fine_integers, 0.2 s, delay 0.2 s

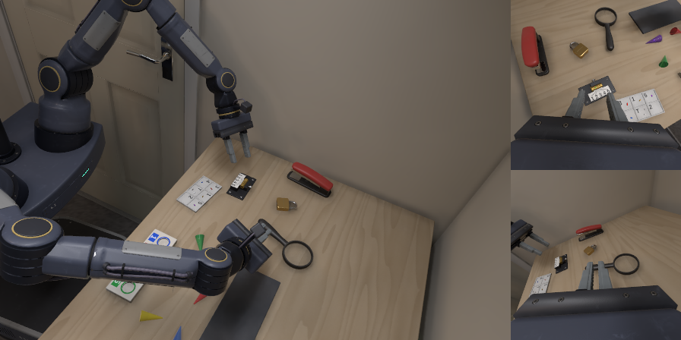R 728 -15 133, 26 87 -41, 90 -37 -22, 9. L 583 246 98, 47 -35 -81, -59 -81 0, 41. Camera 780 -573 880, -12 70 -70, 95 30 13
72830,-1539,13340,-18640,-10654,-10078,855,58287,24554,9763,26816,-8769,8544,4052

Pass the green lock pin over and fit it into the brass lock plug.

done
